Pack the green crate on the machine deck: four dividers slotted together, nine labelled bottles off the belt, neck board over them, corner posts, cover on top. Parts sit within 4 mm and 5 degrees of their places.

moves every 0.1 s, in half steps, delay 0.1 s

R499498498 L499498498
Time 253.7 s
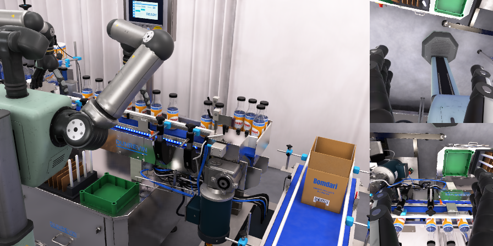C524 R448632595499600501407499536126t500425645i523574647m500574647r477574647e479562526 L361629610500600499593500464126t500576645i523426647m500426647r477426647e288555587

R499496498 L499496498
R499488498e499490503 L499488496e503490501
R499478496e501478502 L499478496e501478502
R499466496e501468504 L499468498e501468504
R499458496e499460503 L497460499e503462501
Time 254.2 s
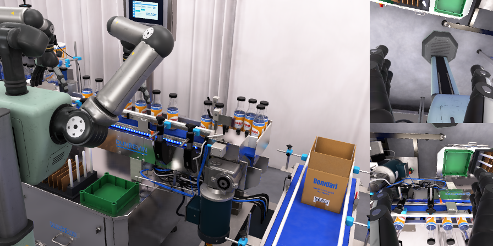C524 R448629595499600501407499536126t500425645i523574647m500574647r477574647e478560526 L362626610500600499593500464126t500576645i523426647m500426647r477426647e288553587

R497450499e494456502 L497450499e504456499
R497448499e494454502 L499448496e505456496
R499456498e497458503 L499454496e504458501
R499460498e499460504 L499460498e503460503
R499460498e501460504 L499460498e503460503
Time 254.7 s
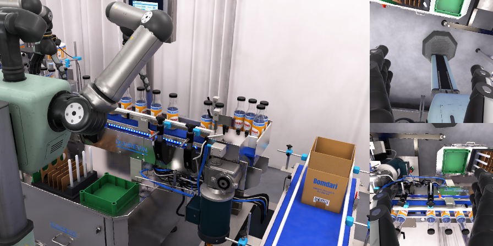C524 R448616595499600501407499536126t500425645i523574647m500574647r477574647e478548526 L361613610500600499593500464126t500576645i523426647m500426647r477426647e288541586

R499458498e499460503 L499458498e503458501
R499456496e499460503 L499456498e503458501
R499458496e499460503 L499458496e503460501
R499458498e499460503 L499458496e503460501
R499460498e499462504 L499460498e503460503
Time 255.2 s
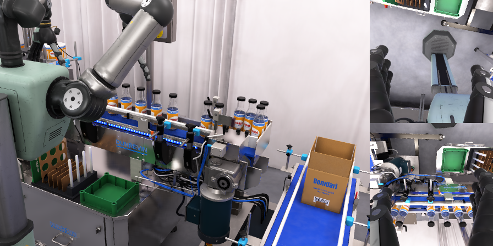C524 R448605595499600501407499536126t500425645i523574647m500574647r477574647e478537526 L361602610500600499593500464126t500576645i523426647m500426647r477426647e288530586

R497460499e499460504 L499460498e503460503
R497460497e499460503 L499460498e503460501
R499458496e499460503 L499458498e503460501
R499458496e501462504 L499458496e503460501
R499460498e499460504 L499460496e503460501
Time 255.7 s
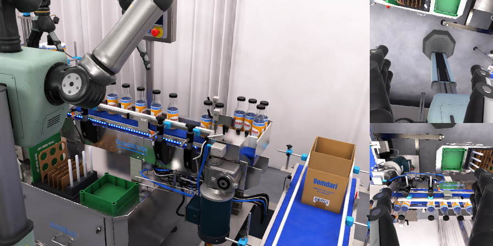C524 R448593595499600501407499536126t500425645i523574647m500574647r477574647e478526526 L362591610500600499593500464126t500576645i523426647m500426647r477426647e288519586

R499460498e499460503 L499460496e501460504
R499458498e499460504 L497460499e501460504
R499460496e501460504 L497460499e503460503
R497462497e501460504 L499462498e501460504
R499470496e504464505 L499470496e501464508
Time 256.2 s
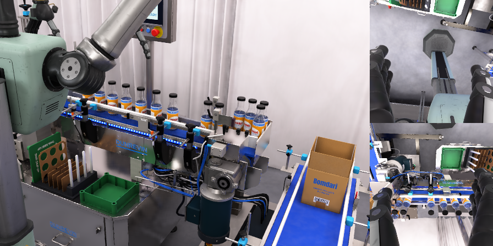C524 R448583595499600501407499536126t500425645i523574647m500574647r477574647e478515526 L361580610500600499593500464126t500576645i523426647m500426647r477426647e288508586

R499480498e504478505 L499480496e500476506
hold
hold
hold
hold
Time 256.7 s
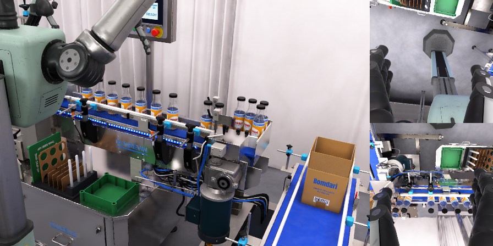C524 R448580595499600501407499536126t500425645i523574647m500574647r477574647e479510526 L362577610500600499593499464126t500576645i523426647m500426647r477426647e287503587

hold
B500500498
B500501493
B499501485
B499502476
B499503468
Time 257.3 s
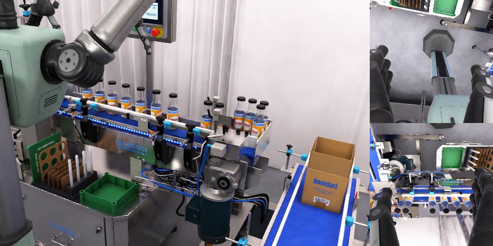C524 R449579593499600501407499538126t500425645i523574647m500574647r477574647e479510523 L363577610500600499593499462126t500576645i523426647m500426647r477426647e289503589

B499504461
B498504455
B498504448
B498505442
B497506435
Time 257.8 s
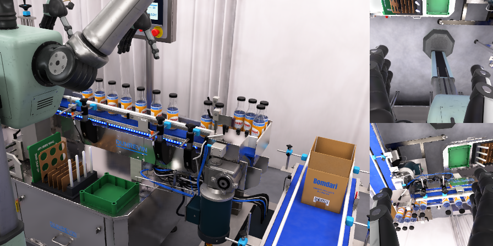C524 R459579578500600501415499552126t500425645i523574647m500574647r477574647e478510505 L377577609500600499586499448126t500576645i523426647m500426647r477426647e300503599

B497506432
B497506428
B497507423
B497508420
B497508419
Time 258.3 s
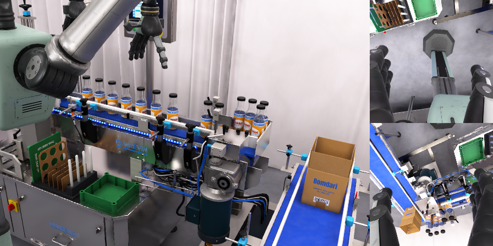C524 R471579550500600501431499573126t500425645i523574647m500574647r477574647e469510475 L400576602500600499569499427126t500576645i523426647m500426647r477426647e323503613

B497507419
B497507418
B497507419
B497507420
B497507423
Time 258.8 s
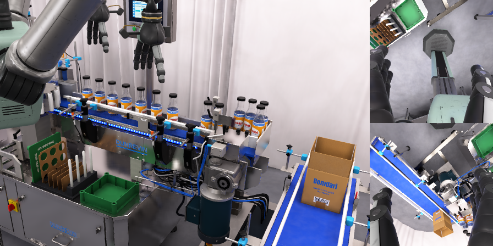C524 R475579515500600501457499590126t500425645i523574647m500574647r477574647e449510444 L423576586499600499543500410126t500576645i523426647m500426647r477426647e353503620

B497507425
B498507428
B498506433
B498506439
B498505445
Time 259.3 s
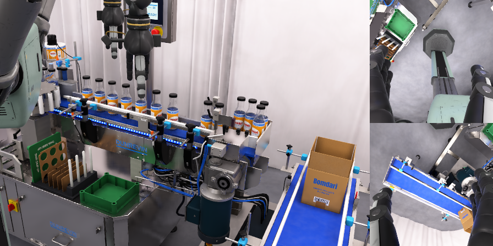C524 R468579484500600501484499599126t500425645i523574647m500574647r477574647e424510423 L438576566499600499516500401126t500576645i523426647m500426647r477426647e381503619

B498504450
B498504456
B498503465
B499502472
B499502480
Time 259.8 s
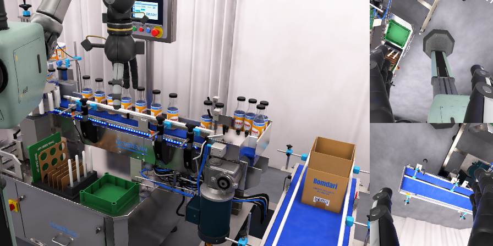C524 R460579465501600501502499600126t500425645i523574647m500574647r477574647e406510413 L445576552499600500498500400126t500576645i523426647m500426647r477426647e398503614

B499502487
hold
hold
hold
hold
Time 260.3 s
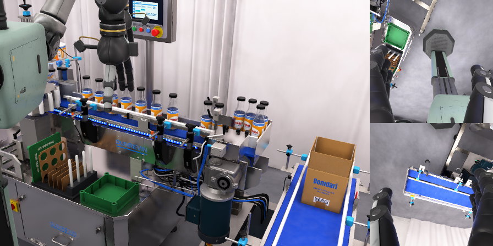C524 R457579462501600501506499600126t500425645i523574647m500574647r477574647e401510412 L446576549499600500494500400126t500576645i523426647m500426647r477426647e402503612

L498502501
L497518503501498502500t500496500i500504500m500504500r500504500
L498540507500496506500t500493500i500507500m500507500r500507500
L502568512501494508500t500490500i500510500m500510500r500510500
L504592518501492510500t500489500i500510500m500510500r500510500
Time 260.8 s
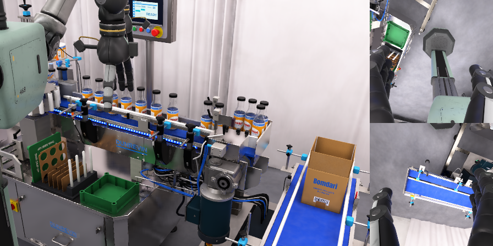C524 R457579462501600501506499600126t500425645i523574647m500574647r477574647e401510412 L446581549497600500495500400124t500572645i523430647m500430647r477430647e405505613

L503604520500492513500t500491500i500510500m500510500r500510500e553542514
L503608520501492515500t500492500i500511500m500511500r500511500e554544510
L500608519500492513500t500494500i500511500m500511500r500511500e555548507
L500606519502490512500t500494500i500511500m500511500r500511500e554550505
L500606519502490512500t500493500i500511500m500511500r500511500
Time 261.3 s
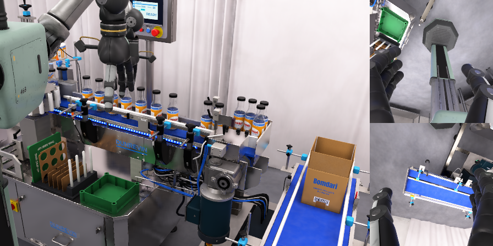C524 R458579462501600501506499600126t500425645i523574647m500574647r477574647e401510412 L447609554485599500503500400095t500559646i523447647m500447647r477447647e419516617

L502606518500492513500t500492499i500511500m500511500r500511500e559574508
L499608522499490511500t500491499i500511500m500511500r500511500e554580511
L494606525501488508500t500491500i500512500m500512500r500512500e544584519
L481604532500488506500t500490500i500512500m500512500r500512500e529586530
L470598537500486500500t500490500i500512500m500512500r500512500e512588542
